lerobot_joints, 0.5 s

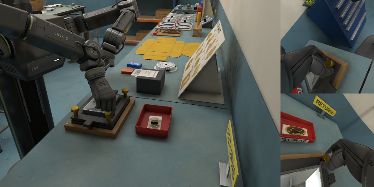R joints 126 22 -132 108 77 -67 112, 540 -117 77, -1 0 -100, 89 -46 -1, 16, tips 14 21 104, 13 60 106, 6 38 53, -9 36 47, -18 35 42. L joints 112 38 -112 119 122 -43 -36, 384 19 75, 1 1 -100, 19 98 1, 15, tips 12 -22 104, 12 -61 106, 5 -38 53, -9 -36 47, -19 -36 43. Torso joints 561. Base. Camera 929 -600 473, -43 77 -47, 87 49 -1
{"right_j1.pos": 126.0, "right_j2.pos": 22.2, "right_j3.pos": -131.8, "right_j4.pos": 108.5, "right_j5.pos": 77.3, "right_j6.pos": -66.7, "right_j7.pos": 112.2, "right_grip.pos": 19, "right_thumb_x.pos": 13.9, "right_thumb_y.pos": 21.0, "right_thumb_z.pos": 104.5, "right_index_x.pos": 12.5, "right_index_y.pos": 60.3, "right_index_z.pos": 106.4, "right_middle_x.pos": 5.5, "right_middle_y.pos": 38.1, "right_middle_z.pos": 52.8, "right_ring_x.pos": -8.8, "right_ring_y.pos": 35.8, "right_ring_z.pos": 46.6, "right_little_x.pos": -18.4, "right_little_y.pos": 34.9, "right_little_z.pos": 42.3, "left_j1.pos": 111.6, "left_j2.pos": 37.5, "left_j3.pos": -112.3, "left_j4.pos": 118.6, "left_j5.pos": 122.2, "left_j6.pos": -42.8, "left_j7.pos": -36.5, "left_grip.pos": 19, "left_thumb_x.pos": 12.0, "left_thumb_y.pos": -21.6, "left_thumb_z.pos": 104.1, "left_index_x.pos": 12.0, "left_index_y.pos": -60.9, "left_index_z.pos": 106.2, "left_middle_x.pos": 5.4, "left_middle_y.pos": -37.8, "left_middle_z.pos": 52.5, "left_ring_x.pos": -8.7, "left_ring_y.pos": -36.1, "left_ring_z.pos": 46.6, "left_little_x.pos": -18.9, "left_little_y.pos": -35.6, "left_little_z.pos": 42.7, "t1.pos": 560.6, "forward.pos": 0.0, "left.pos": 0.0, "turn_left.pos": 0.0}

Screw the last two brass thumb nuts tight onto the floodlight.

{"right_j1.pos": 120.3, "right_j2.pos": 40.9, "right_j3.pos": -125.8, "right_j4.pos": 110.8, "right_j5.pos": 76.2, "right_j6.pos": -41.6, "right_j7.pos": 52.5, "right_grip.pos": 27, "right_thumb_x.pos": 13.4, "right_thumb_y.pos": 16.0, "right_thumb_z.pos": 104.5, "right_index_x.pos": 12.1, "right_index_y.pos": 63.0, "right_index_z.pos": 105.5, "right_middle_x.pos": 5.5, "right_middle_y.pos": 37.0, "right_middle_z.pos": 61.9, "right_ring_x.pos": -8.7, "right_ring_y.pos": 34.3, "right_ring_z.pos": 54.2, "right_little_x.pos": -17.6, "right_little_y.pos": 33.6, "right_little_z.pos": 46.2, "left_j1.pos": 125.8, "left_j2.pos": 33.5, "left_j3.pos": -123.3, "left_j4.pos": 135.8, "left_j5.pos": 65.5, "left_j6.pos": -39.0, "left_j7.pos": 66.5, "left_grip.pos": 26, "left_thumb_x.pos": 12.1, "left_thumb_y.pos": -16.5, "left_thumb_z.pos": 104.1, "left_index_x.pos": 12.2, "left_index_y.pos": -63.6, "left_index_z.pos": 105.0, "left_middle_x.pos": 5.4, "left_middle_y.pos": -35.8, "left_middle_z.pos": 60.9, "left_ring_x.pos": -8.6, "left_ring_y.pos": -34.4, "left_ring_z.pos": 54.2, "left_little_x.pos": -18.4, "left_little_y.pos": -34.1, "left_little_z.pos": 47.7, "t1.pos": 560.0, "forward.pos": 0.0, "left.pos": 0.0, "turn_left.pos": 0.0}
